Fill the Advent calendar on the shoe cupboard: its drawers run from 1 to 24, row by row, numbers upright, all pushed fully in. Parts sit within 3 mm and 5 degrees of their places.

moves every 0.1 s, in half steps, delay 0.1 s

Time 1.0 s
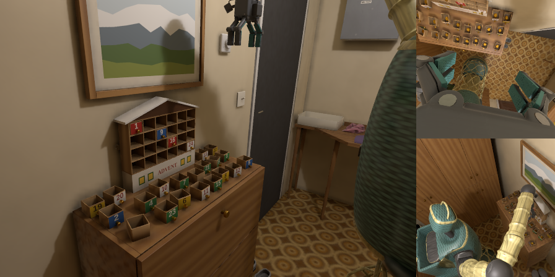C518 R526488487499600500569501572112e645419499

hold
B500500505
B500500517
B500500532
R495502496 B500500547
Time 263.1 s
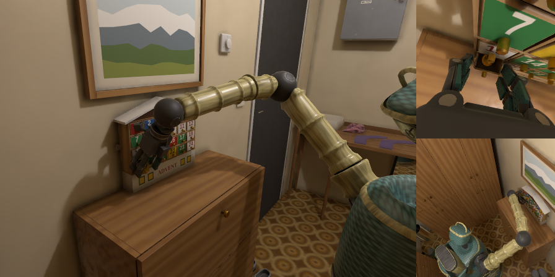C518 R444587446459587530559500581061e565523496

R530506474e509496503
R521504482
R511504491
hold
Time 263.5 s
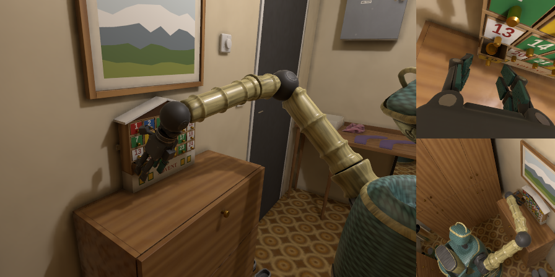C518 R449588441459586530559500581061e567522496

hold
R500498500500500500468
hold
hold
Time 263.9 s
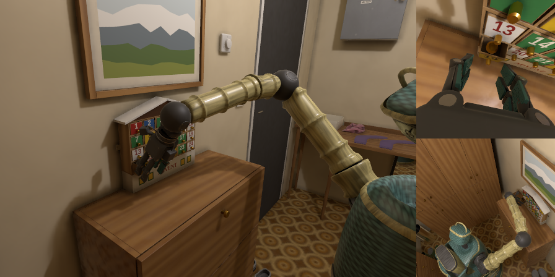C518 R449588441459586530559500581053e567522496

hold
R497500501
R487500506
R479500514
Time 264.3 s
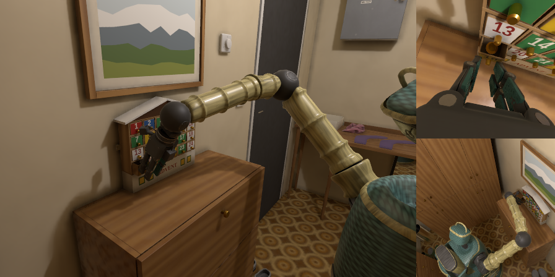C518 R449588442459586530559500581029e567522496

R472500520
R475500519e488514504
R484500511
R492500506
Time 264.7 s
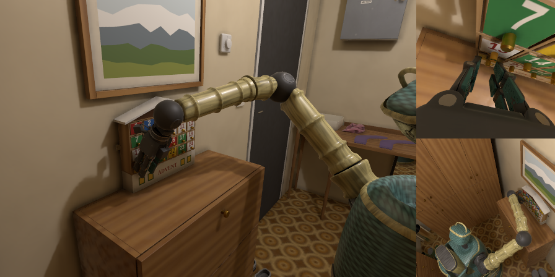C518 R443588445460587529559500581029e565524496

hold
hold
R506500496499500502500
R520498485
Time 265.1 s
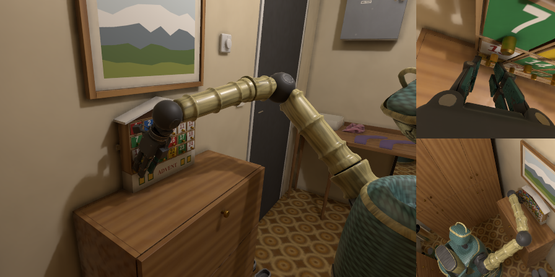C518 R443588445460587529559500581029e564524496

R542494470
R559490454500500500540e525476496
R571482446500500500540e529474495
R578474442500500500540e535468490
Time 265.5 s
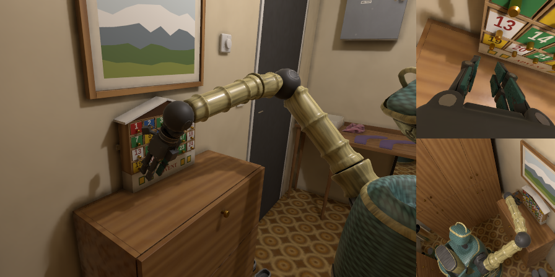C518 R453587438459586529559501581043e568521495

R583470439501500498540e536466487
R582468439501500498538e535466484
R571470444e533470484
R564474452e528474484
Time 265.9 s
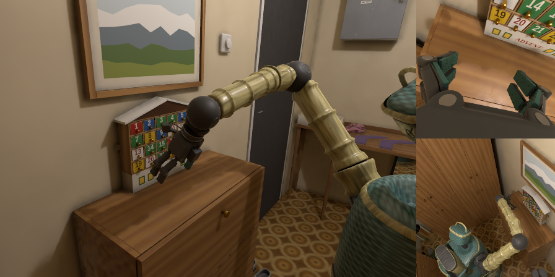C518 R470580426459586530559501581112e576514493

R554480459e523480487
R542482468e518484489
R528488478
R517492487
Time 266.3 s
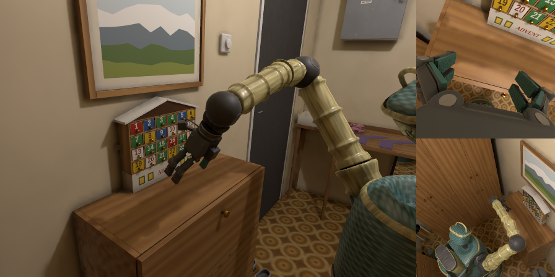C518 R481576418459586530559500581112e582509490

R509498492
hold
R500500500
hold
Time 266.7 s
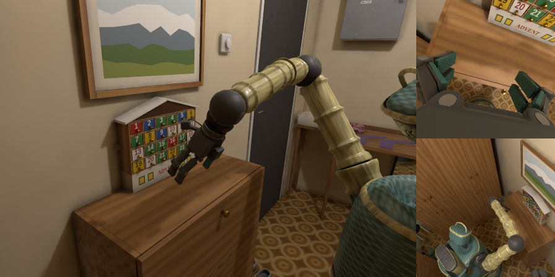C518 R483575416459586530559500581112e583508489

hold
hold
hold
hold
